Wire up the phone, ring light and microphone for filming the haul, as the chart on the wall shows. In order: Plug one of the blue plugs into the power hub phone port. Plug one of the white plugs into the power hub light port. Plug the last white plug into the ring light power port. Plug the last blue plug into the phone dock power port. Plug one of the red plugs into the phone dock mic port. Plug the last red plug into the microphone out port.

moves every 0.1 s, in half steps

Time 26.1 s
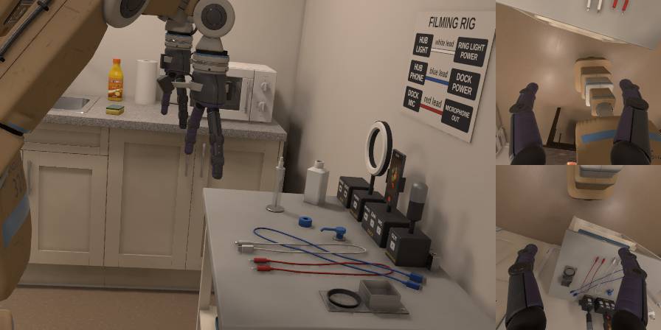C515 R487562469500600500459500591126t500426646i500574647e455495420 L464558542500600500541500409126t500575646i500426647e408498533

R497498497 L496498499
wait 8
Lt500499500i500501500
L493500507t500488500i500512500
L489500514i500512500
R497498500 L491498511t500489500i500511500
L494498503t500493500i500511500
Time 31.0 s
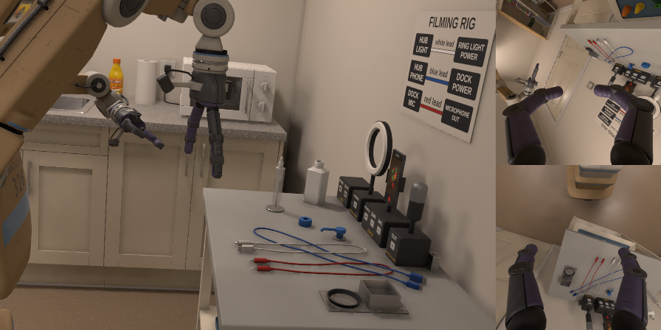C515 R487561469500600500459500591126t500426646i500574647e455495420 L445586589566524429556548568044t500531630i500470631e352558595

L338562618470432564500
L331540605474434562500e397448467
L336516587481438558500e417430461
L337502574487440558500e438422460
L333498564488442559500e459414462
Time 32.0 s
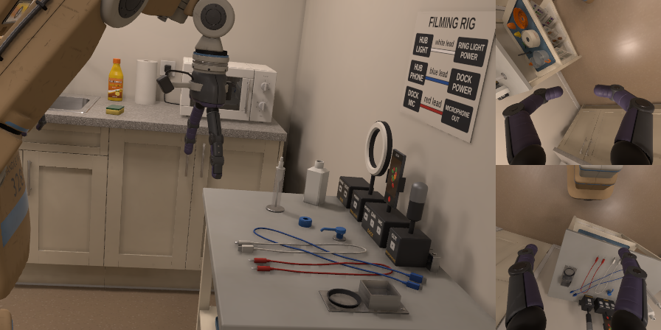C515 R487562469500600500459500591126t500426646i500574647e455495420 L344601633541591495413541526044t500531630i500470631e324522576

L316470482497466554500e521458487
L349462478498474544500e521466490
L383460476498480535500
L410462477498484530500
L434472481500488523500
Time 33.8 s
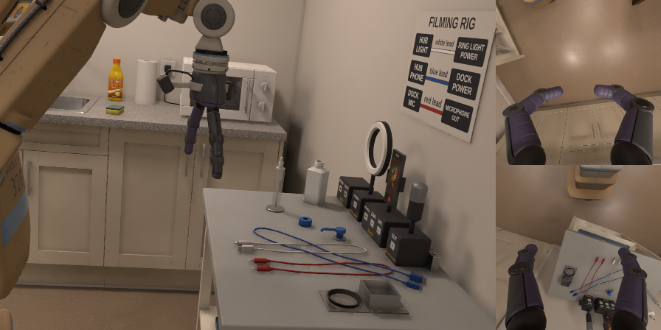C515 R487562469500600500459500591126t500426646i500574647e455495420 L301589628500600500400500500044t500531630i500470631e329511572

B500500499
B500502495
B499506488
B499509480
B499512473
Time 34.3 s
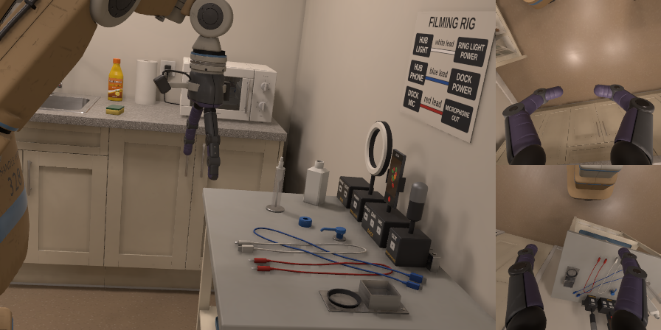C515 R486562467500600500463500593126t500426646i500574647e453495420 L308589634500600500400500504044t500531630i500470631e332511576

B498515467
B498519460
B498521453
B498524446
B498527441
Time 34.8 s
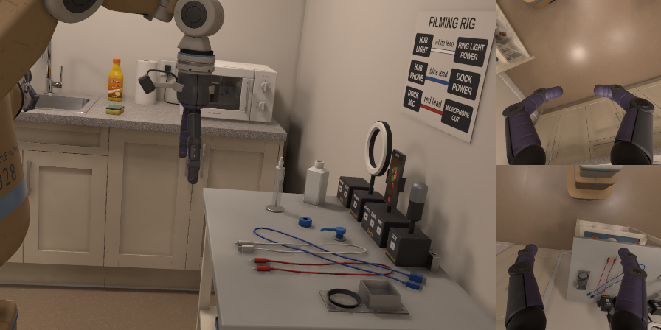C515 R481562460500600500480500598126t500426646i500574647e441495419 L334589655500600500402500522044t500531630i500470631e347511592

B498529436
B498531432
B498533429
B498535424
B498536420
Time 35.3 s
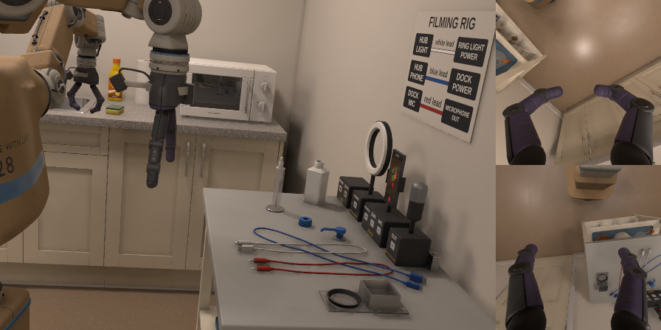C515 R473562451500600500503500600126t500426646i500574647e423495421 L376589675500600500410500544044t500531630i500470631e377511613

B498537418
B498538416
B498539415
B498538416
B498538416
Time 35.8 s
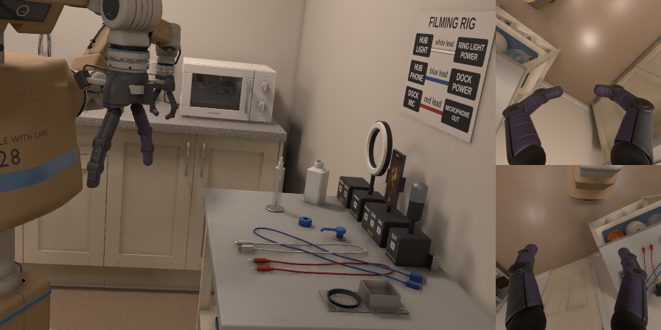C515 R457562443500600500537500593126t500426646i500574647e402495430 L443589686500600500431500572044t500531630i500470631e418511626

B498538417
B498537418
B498536420
B497535423
B498532429
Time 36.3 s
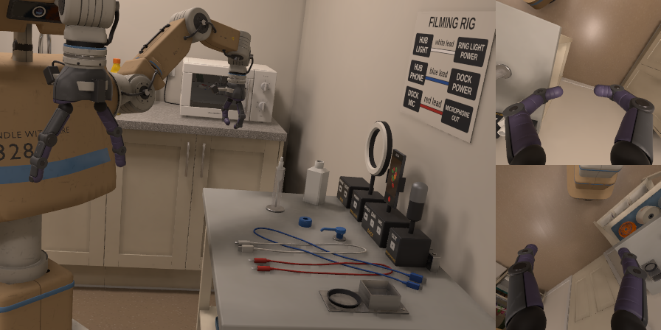C515 R444562440500600500561500579126t500426646i500574647e386495444 L496589679500600500452500588044t500531630i500470631e459511627

B498532431
B498529437
B498527441
B498524446
B498521454
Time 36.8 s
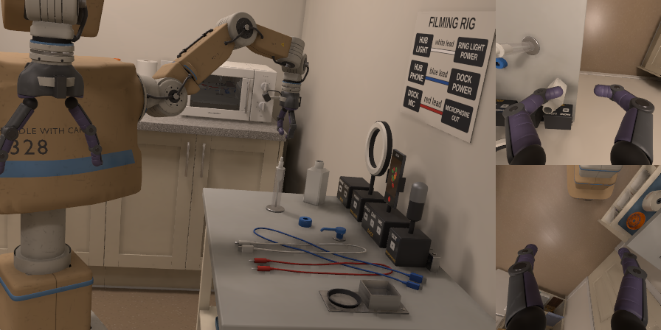C515 R431562441500600500579500562126t500426646i500574647e377495458 L541589659500600500476500597044t500531630i500470631e491511619

B498519459
B499515465
L497498500 B499512472
B499509480
B499506487
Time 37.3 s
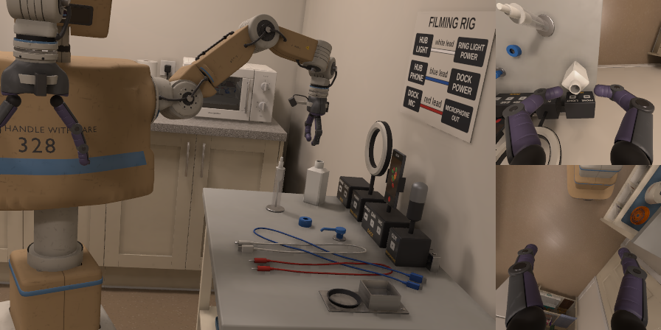C515 R426562442500600500585500553126t500426646i500574647e373495466 L559589647500600500487500599044t500531630i500470631e506511612

hold
hold
hold
hold
hold
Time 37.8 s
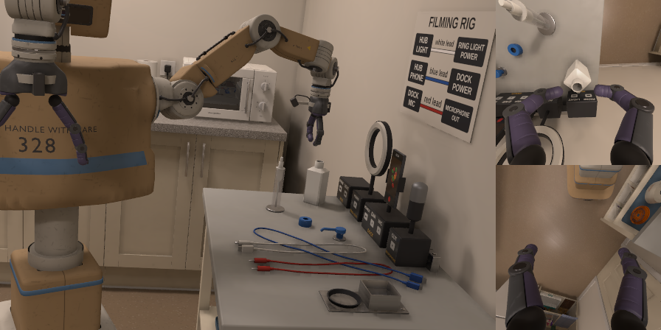C515 R425562442500600500585500552126t500426646i500574647e373495467 L559589646500600500487500599044t500531630i500470631e507511611

L504508501
L513518501
L520528500
L524536499
L521542499
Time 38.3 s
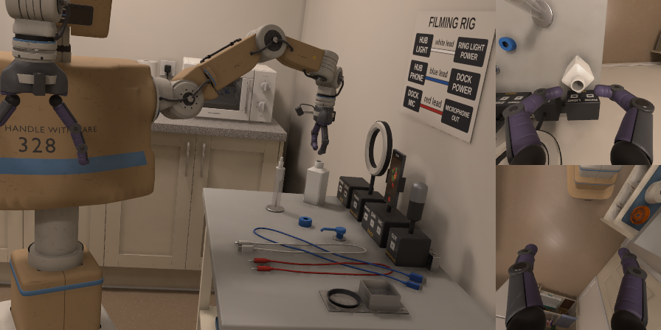C515 R426562442500600500585500552126t500426646i500574647e373495467 L564595646500600500487500599044t500531630i500470631e512516612

L514544500
L506536500
L500528500
L497518500
L496510501
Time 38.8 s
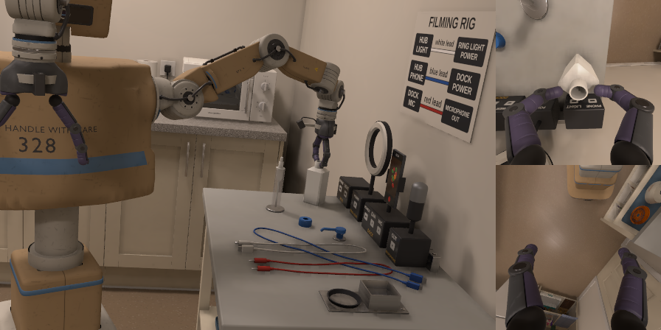C515 R425562442500600500585500552126t500426646i500574647e373495467 L566605646500600500487500599044t500531630i500470631e514522614

L496504501
hold
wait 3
Lt500493500i500506500
Li500511500
Lt500494500
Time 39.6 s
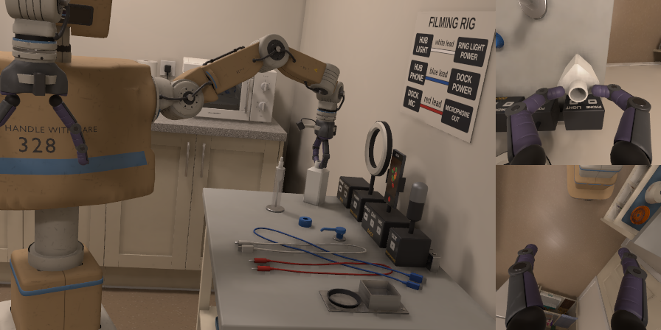C515 R425562442500600500585500552126t500426646i500574647e373495467 L566606646500600500487500599038t500527630i500473631e514523614

Lt500497500i500505500
Li500503500
Lt500498500i500500499
Lt500497500i500500499
Lt500500499i500503499
Lt500497497i500509496
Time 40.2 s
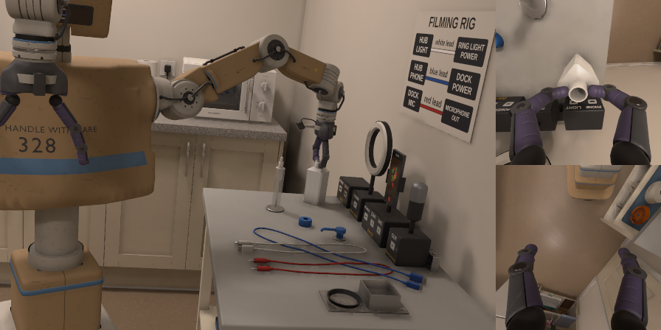C515 R425562442500600500585500552126t500426646i500574647e373495467 L566606646500600500487500599025t500521630i500479630e514523614

Lt500493496i500515493
Lt500492496i500515493
Lt500491496i500513494
Lt500493498i500511496
L497494500t500495498i500509497
Lt500496498i500507497
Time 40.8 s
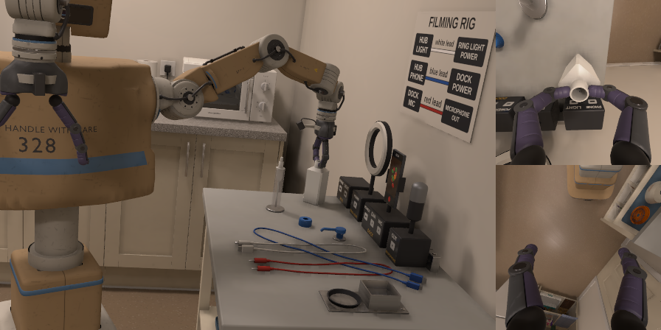C515 R425562442500600500585500552126t500426646i500574647e373495467 L566606646500600500487500599022t500521630i500482630e514523614

Lt500498499i500505498
Li500504498
L494492500t500499499i500503499
L493488501i500502499
L487488501t500499499i500502499
L477488503t500499500
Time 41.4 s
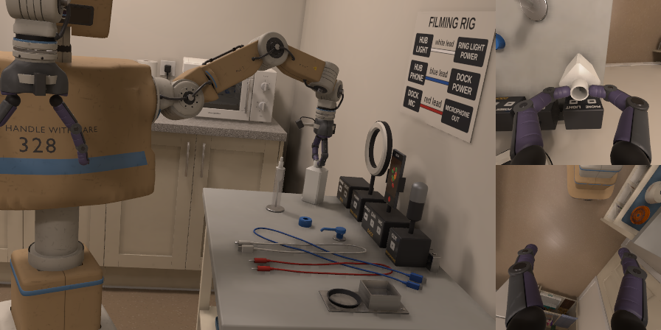C515 R426562442500600500585500552126t500426646i500574647e373495467 L565605647500600500487500599024t500522630i500482631e513521614

L469492503i500501499
L466494503
L466496503
L467498504i500502499
L475502503
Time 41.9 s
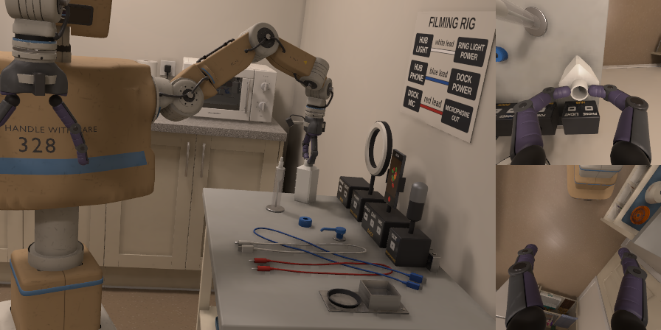C515 R425562442500600500585500552126t500426646i500574647e373495467 L557604647500600500487500599024t500522630i500482630e507516617

L484506501t500498499i500503499
L490506501t500497499i500504499
L494504500i500505499
Lt500497499
Li500504499
Lt500498499
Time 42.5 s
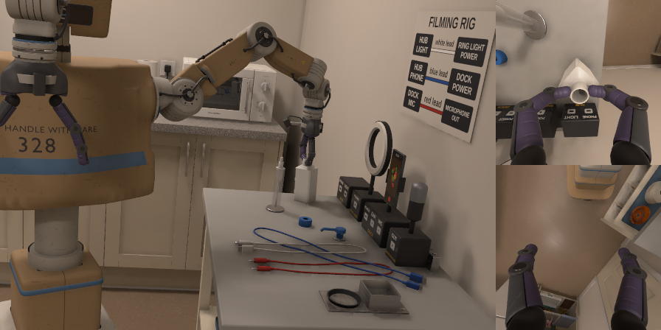C515 R425562442500600500585500552126t500426646i500574647e373495467 L556605648500600500487500599022t500521630i500482630e506516618

Li500503499
Lt500499500i500502500
Li500501500
Lt500501500i500499500
L496496501t500504500i500496500
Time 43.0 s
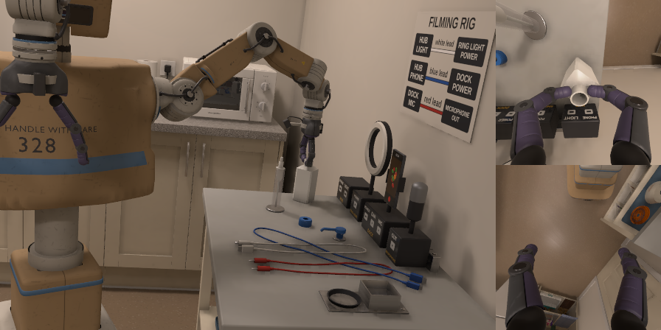C515 R426562442500600500585500552126t500426646i500574647e373495467 L556606647500600500487500599022t500521630i500483630e506516618

Lt500506500i500494500
Lt500504500i500493500
L497494500
L497482500
L497468500
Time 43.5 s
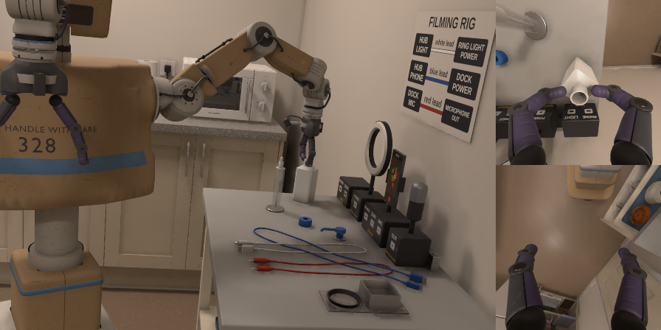C515 R426562442500600500585500552126t500426646i500574647e373495467 L556604647500600500487500599035t500527630i500475630e505516618

L499448499
L500434492500502500500
L504448459500508500500
L513470422499514501500
L517486404499516501500
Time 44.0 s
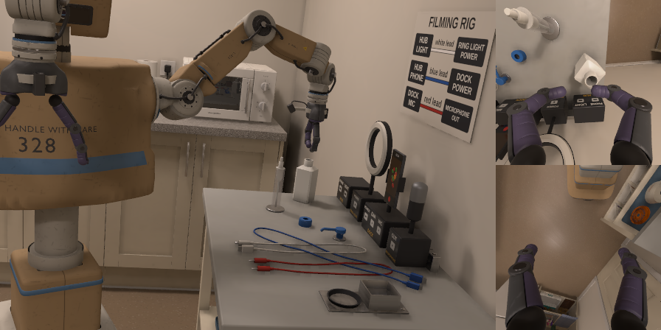C515 R425562442500600500585500552126t500426646i500574647e373495467 L557593641500600501491499600035t500527630i500475630e504508612

L515498401500514500500
L509506404499514499500
L503514404497516500500
L498524404497516500500
L493532405497514500500
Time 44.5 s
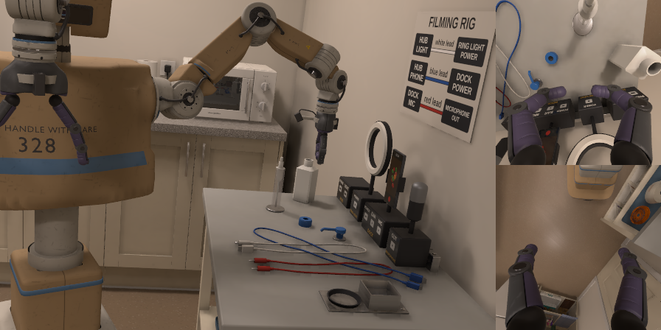C515 R425562442500600500585500552126t500426646i500574647e373495467 L560596612500600501507499600035t500527630i500475630e505505607

L492532418499514499500e516504485
L492530426499512499500
L490522442497510500500
L492514460497506500500
L494506480500504500500
